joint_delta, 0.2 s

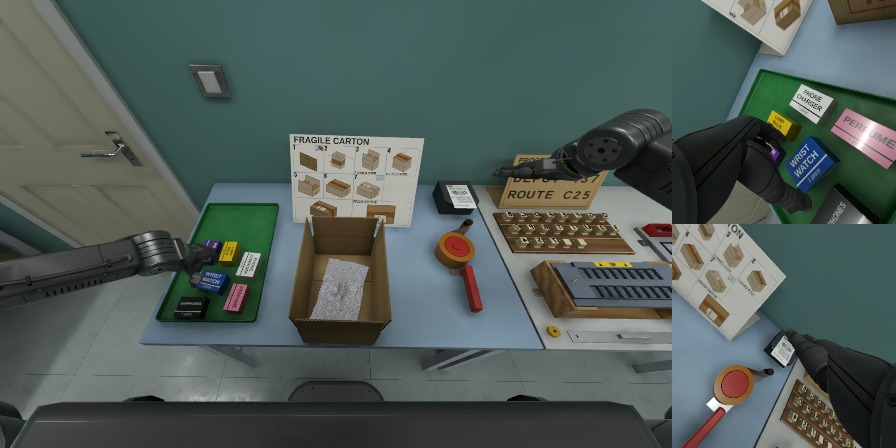R joints 88 80 -86 104 78 -68 27, 498 -401 1143, -17 0 -99, 99 -1 -17, 24, tips 47 87 62, 22 120 81, 3 129 86, -15 119 85, -33 104 70. L joints 81 76 -117 116 42 -48 43, 416 353 948, -18 26 -95, -94 25 24, 71, tips 13 3 104, 18 -81 106, 4 -81 105, -11 -81 102, -23 -82 89. Torso joints 866. Base. Head 0 52. Camera 128 1 1529, 61 0 -79, 0 -100 0

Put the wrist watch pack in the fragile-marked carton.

R500500500500500500500501t500499501i500499500r499502497l500500500 L495500499496491502507499t500500500i500500500m500500500r500500500l501501500 B500500500 E501500
